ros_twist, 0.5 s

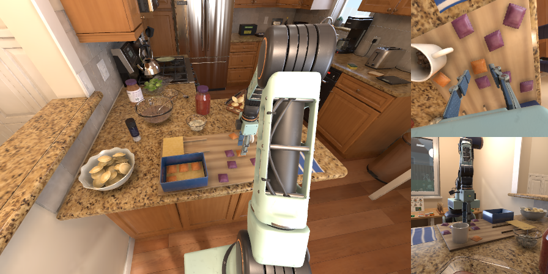R 504 -147 978, 0 1 -100, -100 9 0, 56. Base. Camera 2 122 1553, 72 -12 -68, -16 -99 0

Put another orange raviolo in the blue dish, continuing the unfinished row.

twist: {linear: {x: 0.000, y: -0.005, z: -0.047}, angular: {x: 0.00, y: 0.00, z: 0.00}}
gripper: {position: 0.056}
cmd_vel: {linear: {x: 0.000, y: 0.000}, angular: {z: 0.000}}
